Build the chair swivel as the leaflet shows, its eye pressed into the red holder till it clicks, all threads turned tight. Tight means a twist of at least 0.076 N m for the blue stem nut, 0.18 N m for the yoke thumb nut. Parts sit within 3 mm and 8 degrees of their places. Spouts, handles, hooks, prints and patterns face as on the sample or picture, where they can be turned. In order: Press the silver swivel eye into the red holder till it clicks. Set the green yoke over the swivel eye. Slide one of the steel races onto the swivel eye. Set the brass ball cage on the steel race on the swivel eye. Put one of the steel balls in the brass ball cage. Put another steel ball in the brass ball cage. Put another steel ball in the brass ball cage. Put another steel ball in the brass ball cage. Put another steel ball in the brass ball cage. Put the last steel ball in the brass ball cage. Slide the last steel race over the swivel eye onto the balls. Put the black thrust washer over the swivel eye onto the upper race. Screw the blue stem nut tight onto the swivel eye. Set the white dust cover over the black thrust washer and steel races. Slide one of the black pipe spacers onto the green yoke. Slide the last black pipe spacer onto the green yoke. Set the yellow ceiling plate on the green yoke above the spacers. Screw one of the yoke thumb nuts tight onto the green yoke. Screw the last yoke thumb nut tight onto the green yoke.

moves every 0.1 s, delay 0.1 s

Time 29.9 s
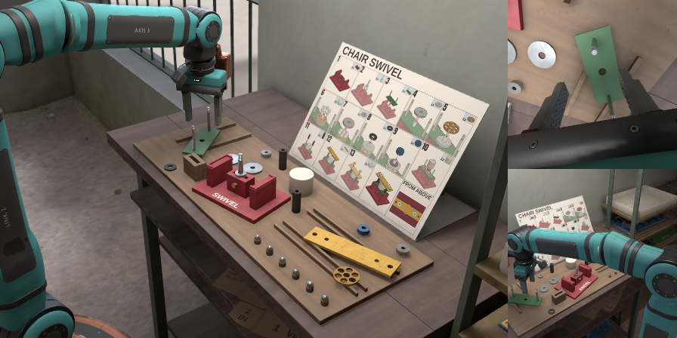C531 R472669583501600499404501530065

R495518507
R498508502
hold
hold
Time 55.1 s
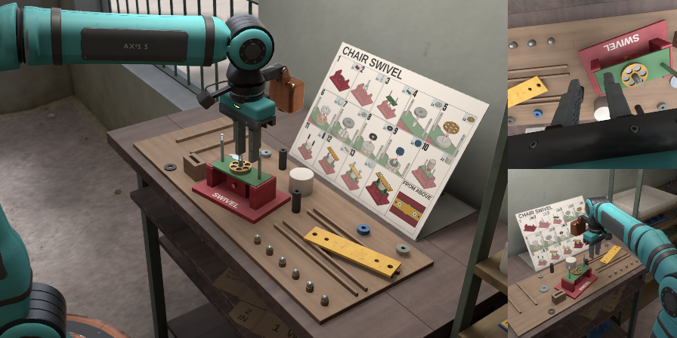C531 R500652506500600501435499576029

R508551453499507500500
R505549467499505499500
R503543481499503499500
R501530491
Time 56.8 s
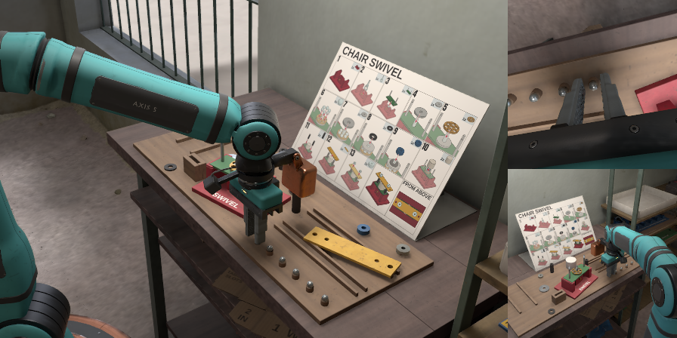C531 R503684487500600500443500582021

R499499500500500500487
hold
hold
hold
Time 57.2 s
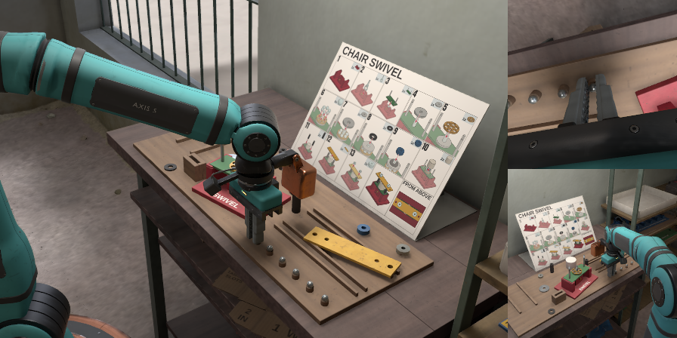C531 R503684487500600500443500582010

hold
R499499500500500500497
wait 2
R498486502
R497473507500501500500
R493459518500504500500
R488454531500507500500
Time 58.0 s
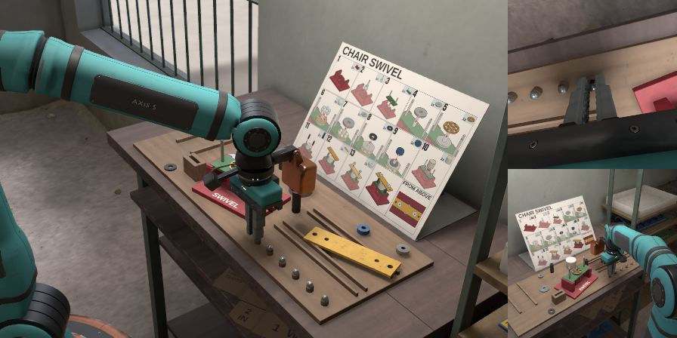C531 R503678488500600500444500583010

R484453543500509500500
R482457552500510500500
R480462558501511500500
R479468560501512500500
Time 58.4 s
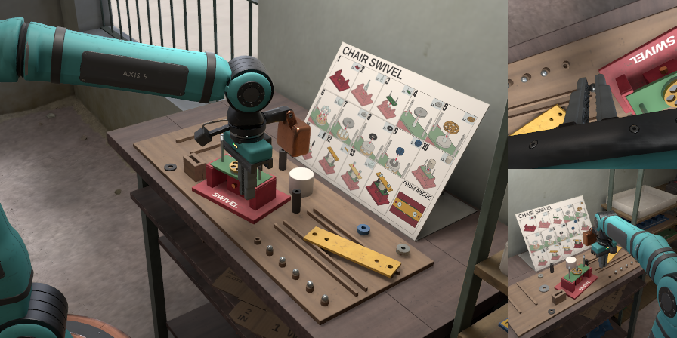C531 R498663504500600499453501588010

R479479559501512500500
R481492553501511500500
R486506538501508501500
R492515522
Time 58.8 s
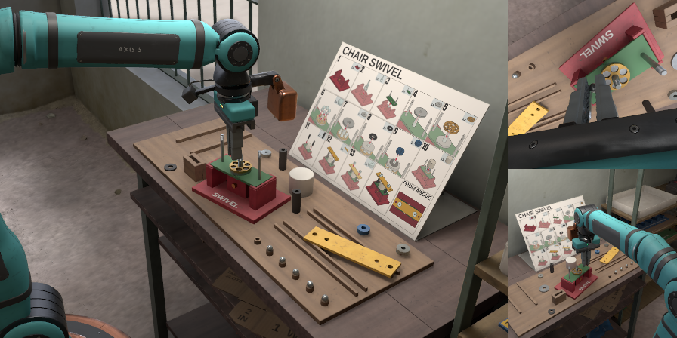C531 R492656522501600499465501594010

R496514509
R498508503500501500500
hold
hold
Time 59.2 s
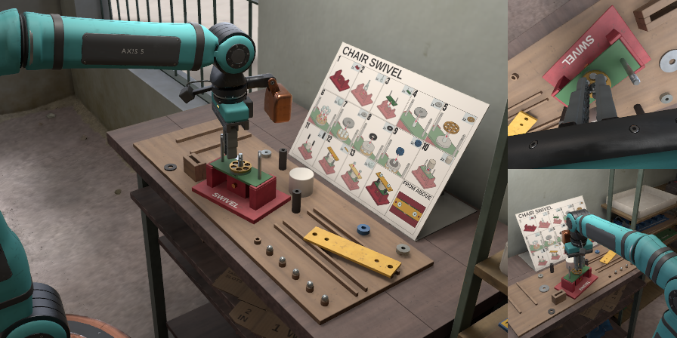C531 R490660528500600500468500595010

hold
R500501499
R500504499
R499509499
R499514500
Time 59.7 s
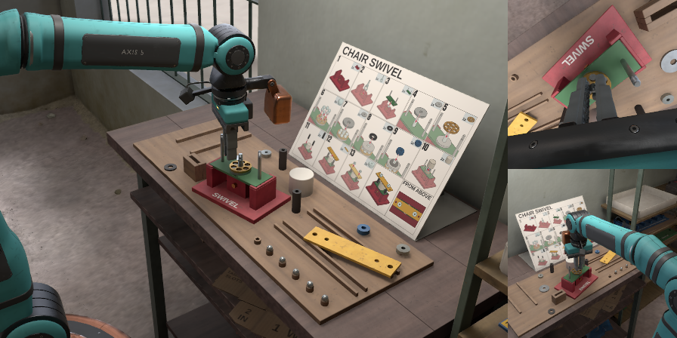C531 R490662528500600500469500595010

R499514500
R499512500
hold
R499502499
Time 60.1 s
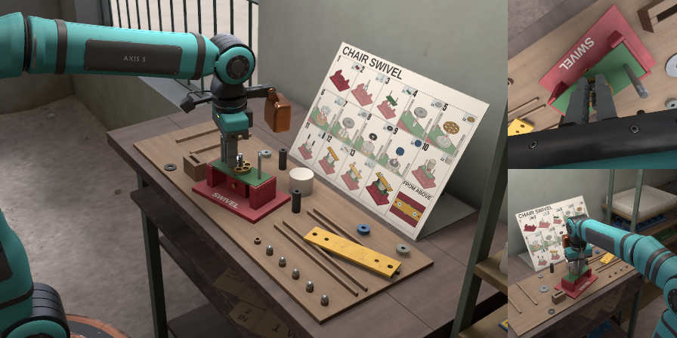C531 R490666528500600500469500595010

hold
hold
hold
R499499500501500500508
hold
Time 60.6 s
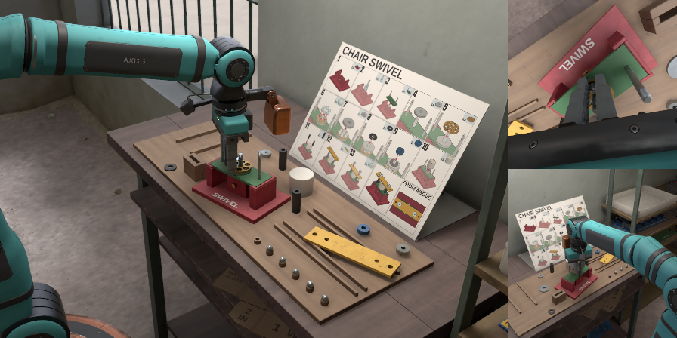C531 R490667528500600500469500595010

hold
hold
R500497500
R500486500
R500474498
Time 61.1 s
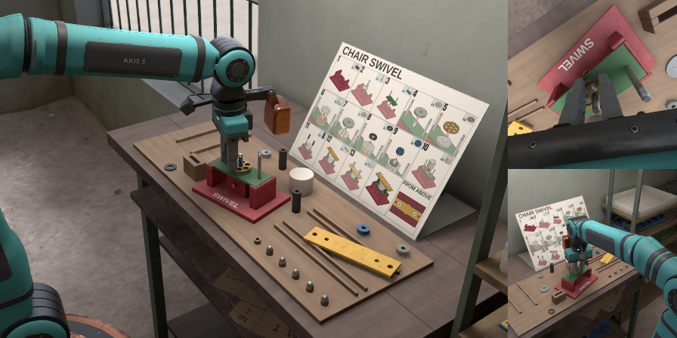C531 R490667528500600500469500595018

R504466488500498500500
R509467476499496500503
R517485461499493500500
R523504450500491500500
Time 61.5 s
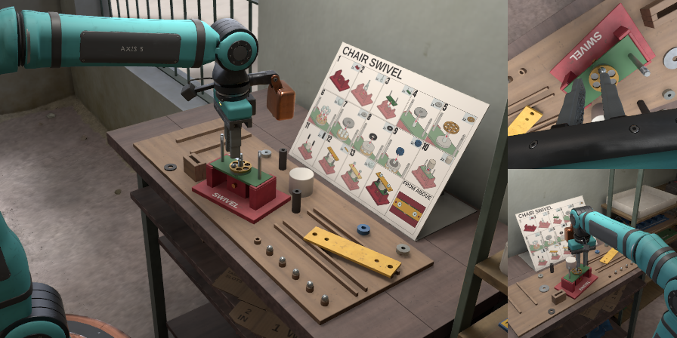C531 R493656523500600500466500594021

R526521443500490500500
R526526441500490500500
R526528441499490499500
R525529442499490499503
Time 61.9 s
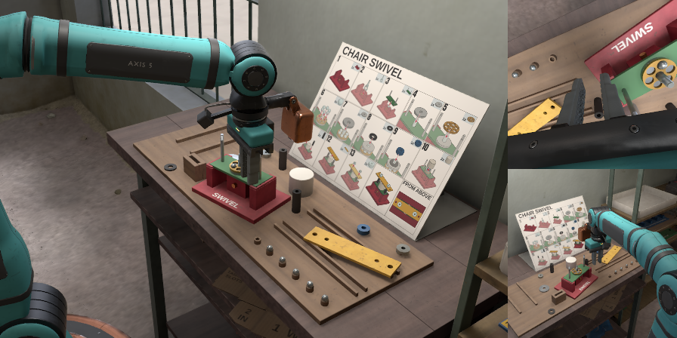C531 R503664501499600501454499589021

R524529447499491499500
R521527453499492499500
R515523464499494499500
R510519475499496500500
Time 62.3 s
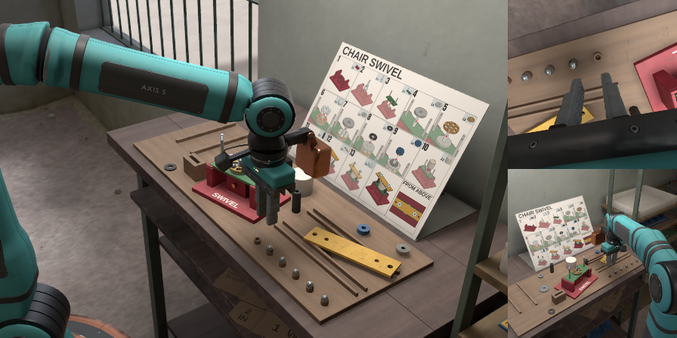C531 R510673485500600501446499584024

R505511486
hold
hold
hold
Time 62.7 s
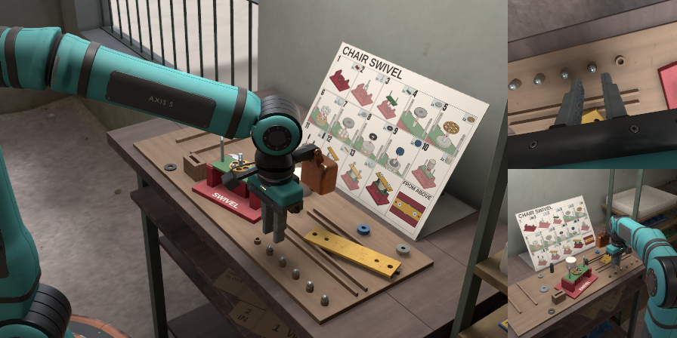C531 R512677480500600500444500583024

R499507501
R498515501500500499497
R498519500
R498516500
R498510500
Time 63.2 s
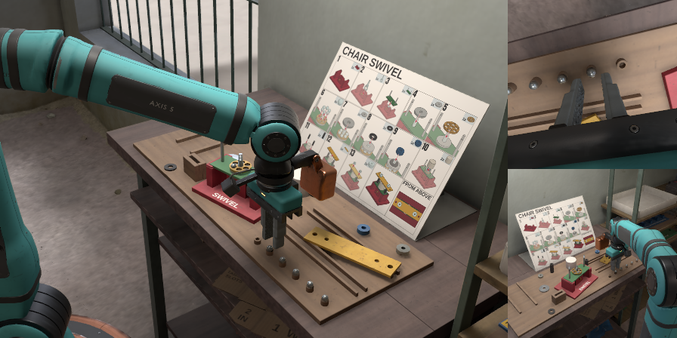C531 R512681480500600500444500583024

hold
hold
R499498500500500500488
hold
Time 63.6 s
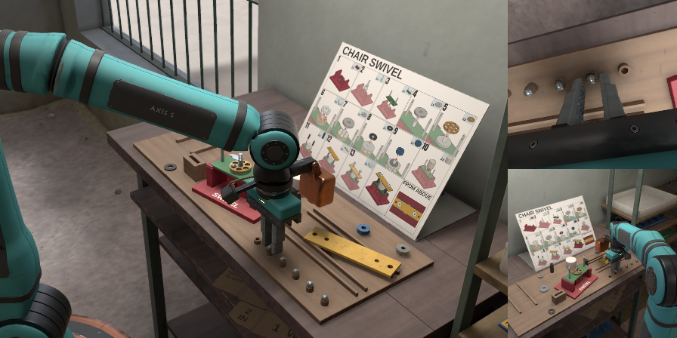C531 R512684480500600500444500583021

R499499500500500500497
hold
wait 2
R498484502500499500500
R497467507500497500500
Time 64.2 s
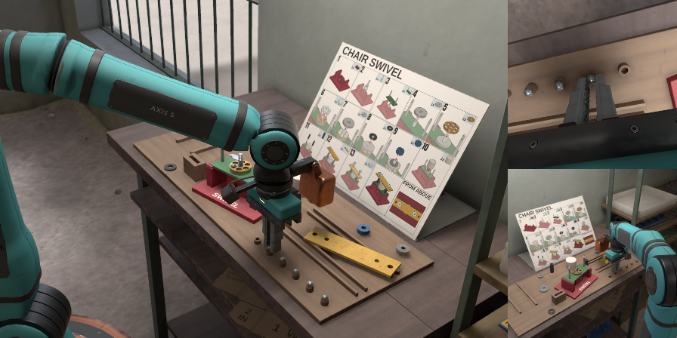C531 R512684480500600500444500583010

R493450519500492500500
R489443532500487500500
R485443546500481500500
R483447556500477500500
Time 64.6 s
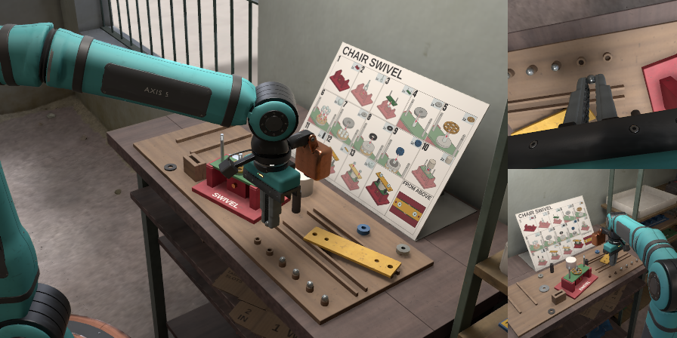C531 R510667488500600500435500576010

R481454564500474500500
R479460568501473500500
R478469571501472500500
R478479572501471500500
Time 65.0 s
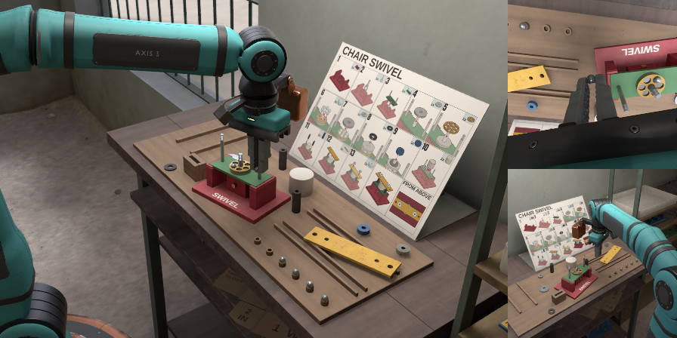C531 R504653507501600499417501555010

R480503565500474501500
R484524553501478501500
R489536534501486501500
R494533517
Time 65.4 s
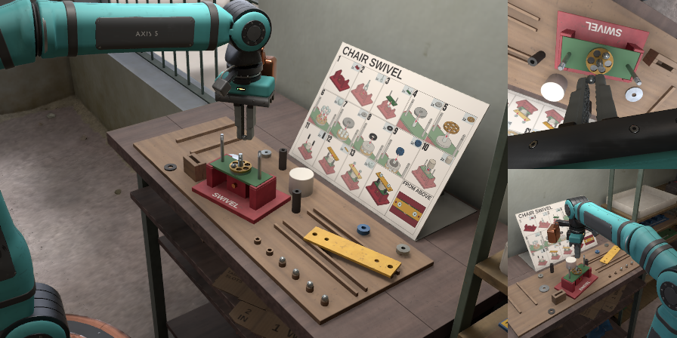C531 R498651530500600499403501526010

R497522506501498500500
R499510501
hold
hold
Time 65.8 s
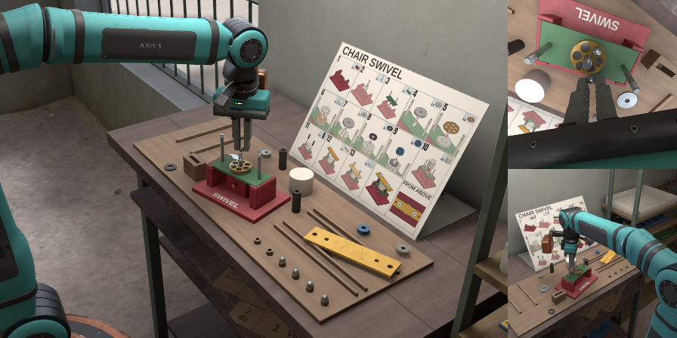C531 R497660535500600500402500520010

hold
R500501499
R500504499
R499510499
R499515500
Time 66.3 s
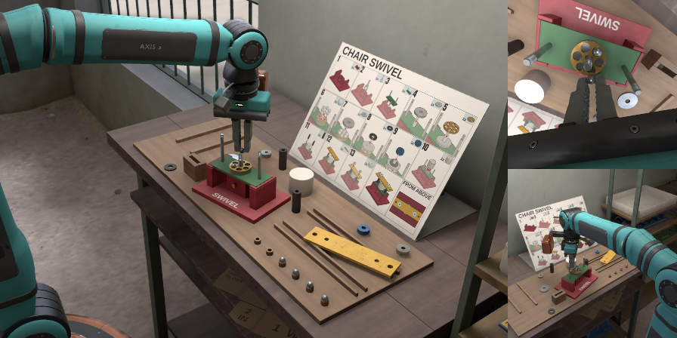C531 R497662535500600500402500520010

R499515500
R499512499
R499506499
hold
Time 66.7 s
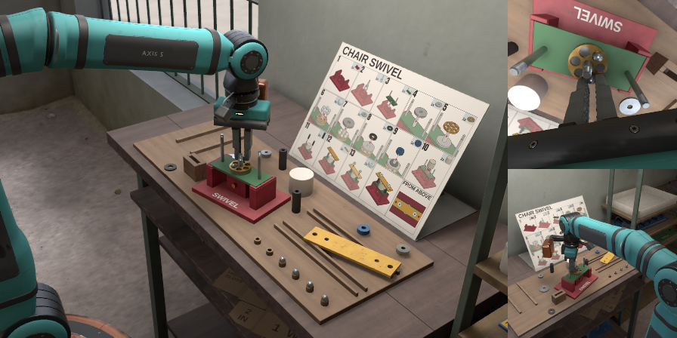C531 R497666535500600500402500520010

hold
hold
R499499500500500500508
hold
hold
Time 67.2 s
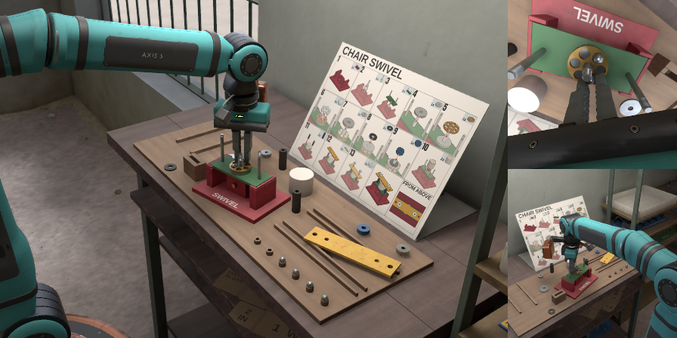C531 R497667535500600500402500520014

hold
R499496499
R500485499
R500470496500501500500
R503453489500504500500
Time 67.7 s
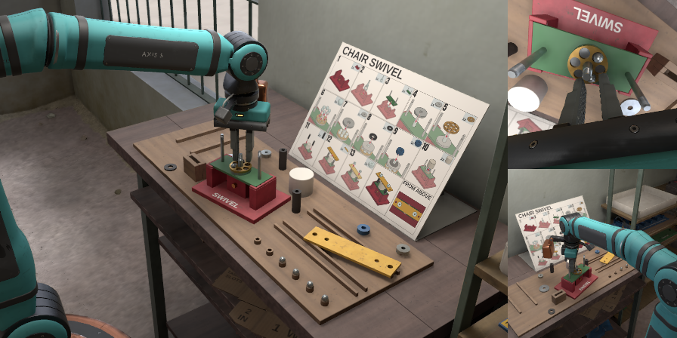C531 R497666534500600500402500520018

R506445478500507500503
R513455461500513500500
R518474446500519500500
R522499436500523500500
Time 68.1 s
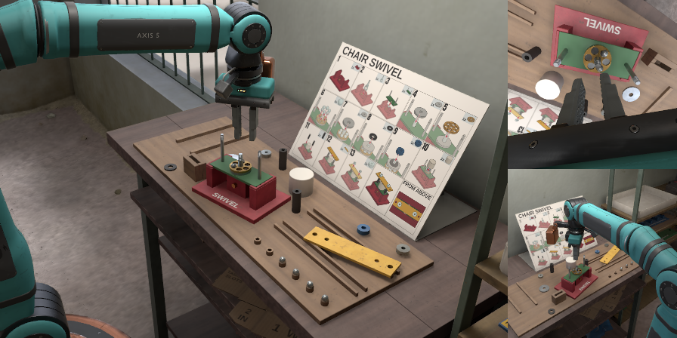C531 R499649528500600500404500528021

R522517433499524500500
R521530434499523500500
R521537436499522500503
R520540437499521499500
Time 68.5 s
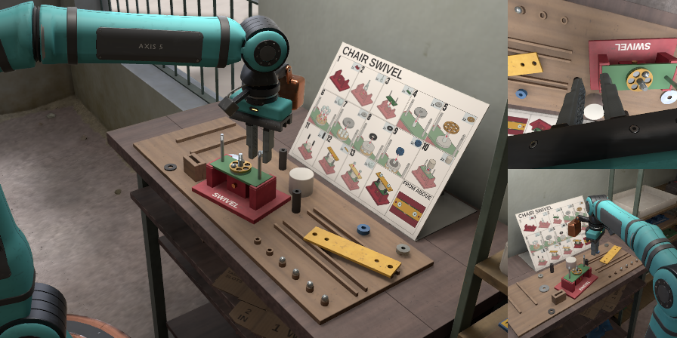C531 R507652505500600501416499553021

R520541438499521499500
R519540442499520499500
R517537448499518500500
R513532459499514500500
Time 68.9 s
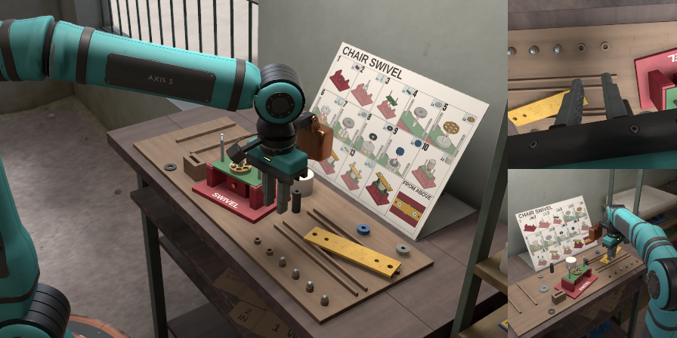C531 R514666484500600501432499573024

R508525471499510500500
R504515485
R501507494
hold
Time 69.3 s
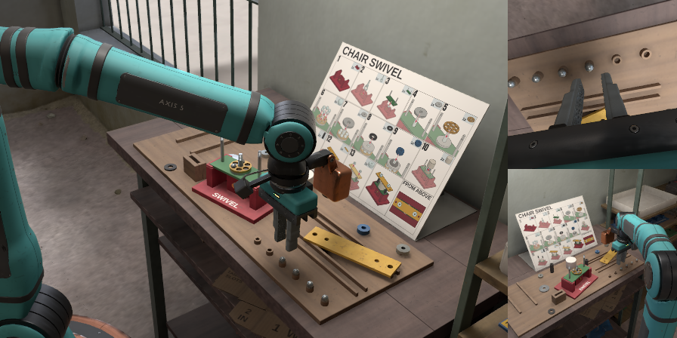C531 R518676472500600501443499582024

hold
hold
R498507500
R498515500500500499497
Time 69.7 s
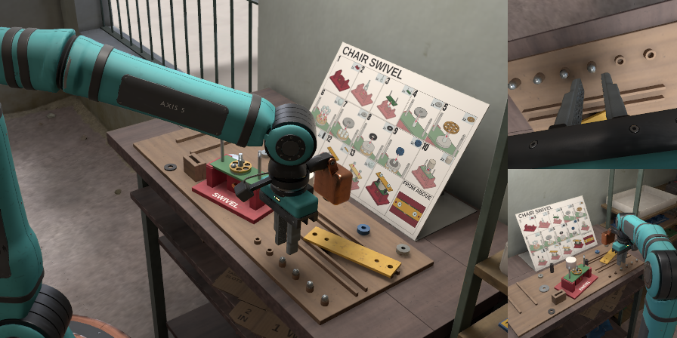C531 R518677472500600500443500582024

R498519500
R499516500
R498510500500500500500
hold
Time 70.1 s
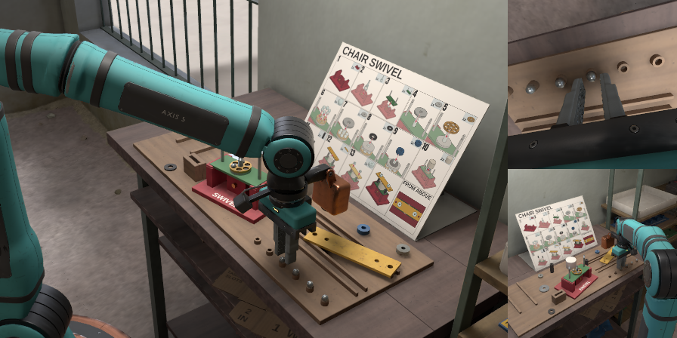C531 R518683472500600500443500582021

hold
R499498500500500500488
hold
hold
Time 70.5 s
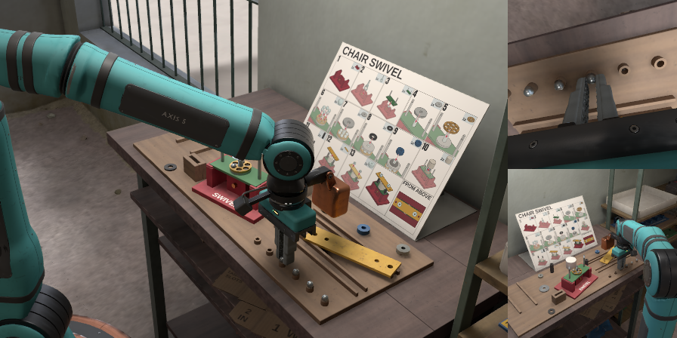C531 R517684472500600500443500582010

R499499500500500500497
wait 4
R498487503500502500500
R496474508500506500500
R492461521500515499500
R487456533500524500500
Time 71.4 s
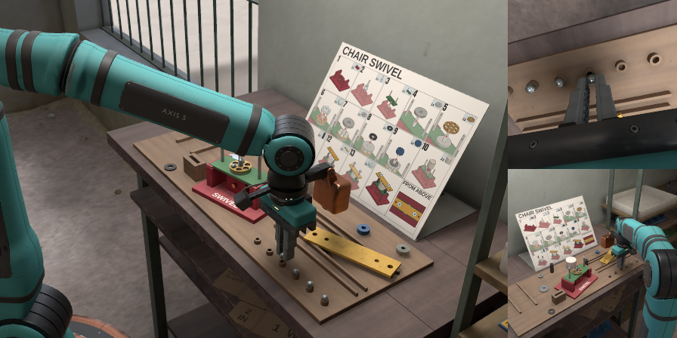C531 R517679473500600500447500585010

R483455545500532500500
R481458552501536500500
R479461557501539500500
R478465558501541500500
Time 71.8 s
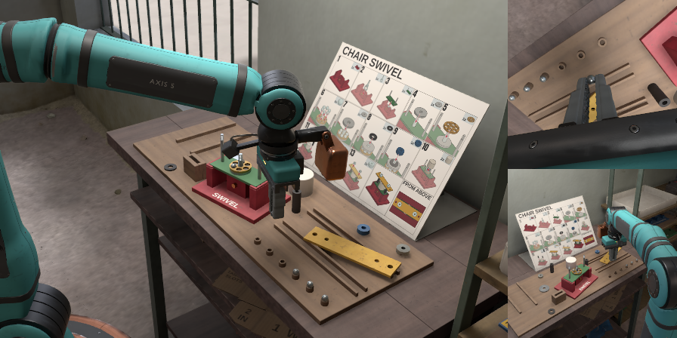C531 R512664489500600500483500599010

R478467559501542500500
R478469559501542500500
R479471560501542500500
R479478557501541501500
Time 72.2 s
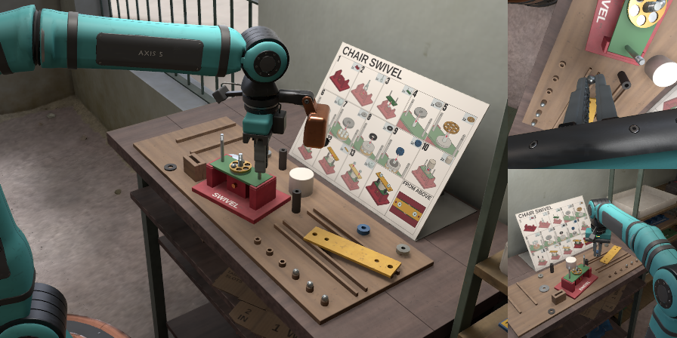C531 R506653508501600500528500596010

R483501544501532501500
R489524529501521501500
R495535514501510500500
R498531505
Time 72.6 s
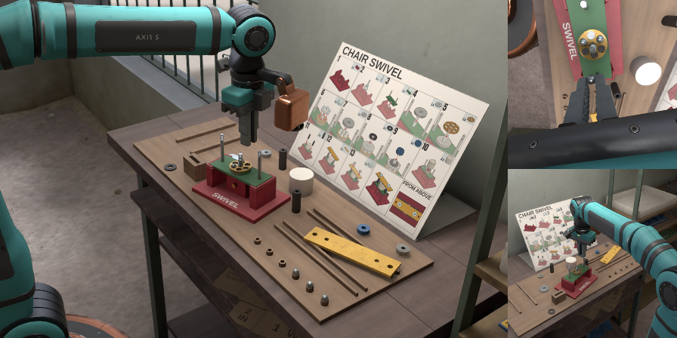C531 R500652524500600500564500577010

R499518501500501500500
R499508500
hold
hold
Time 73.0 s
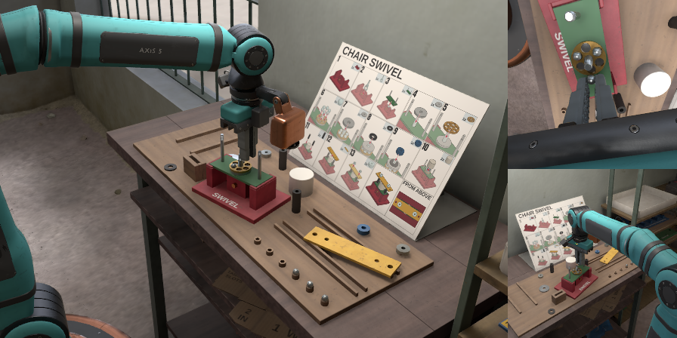C531 R500660526500600500567500575010

R499499499
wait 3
R499499499
hold
hold
R499501500
R499504500
R499510500
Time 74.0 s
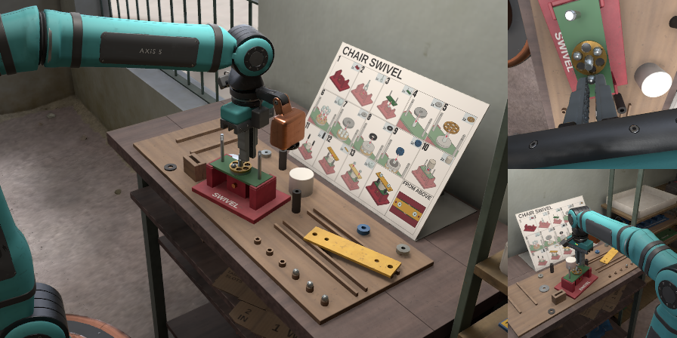C531 R500661526500600500567500575010

R499514500
R499515500
R499511500
R499506499
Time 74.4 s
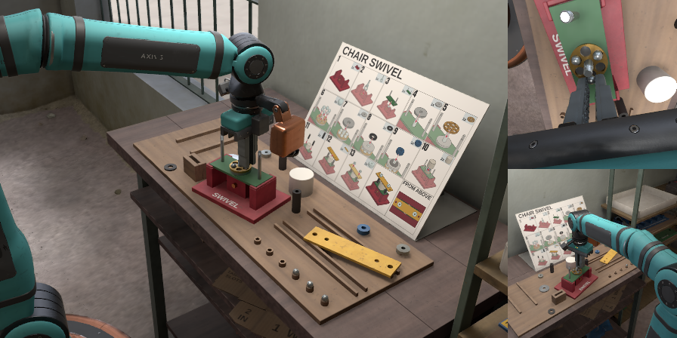C531 R499665526500600500567500575010

hold
hold
hold
R499499500500500500508
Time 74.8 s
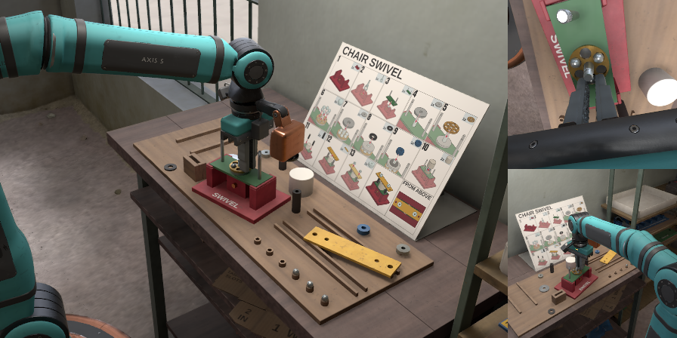C531 R499667526500600500567500575010

hold
hold
hold
R499497500
R499484500
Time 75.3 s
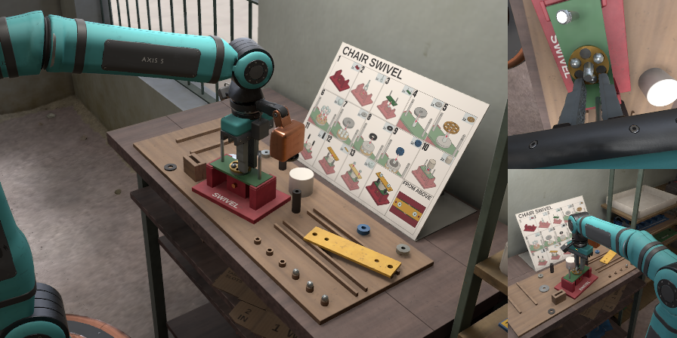C531 R499667526500600500567500575018

R499468499
R500449496500498500500
R503441490500495500500
R511456470500486500500
